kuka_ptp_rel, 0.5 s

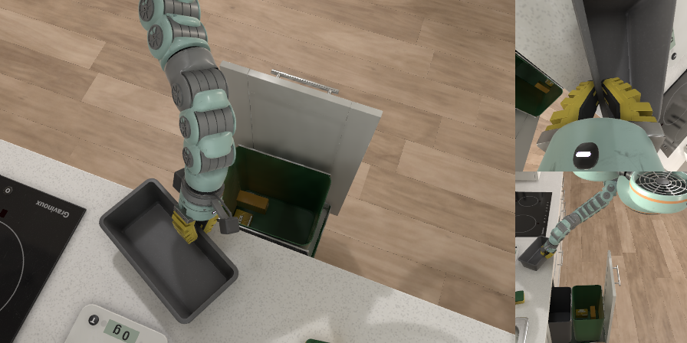R joints -125 11 24 10 16 -23 -13, 359 447 970, 37 27 -89, 86 26 44, 2. Torso joints 821. Camera 325 708 1775, -13 -36 -92, -92 40 -3

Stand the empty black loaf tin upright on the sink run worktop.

PTP_REL {A1 5.31, A2 0.17, A3 -2.91, A4 1.12, A5 -5.04, A6 -0.54, A7 -0.01}
GRIP(44.1)
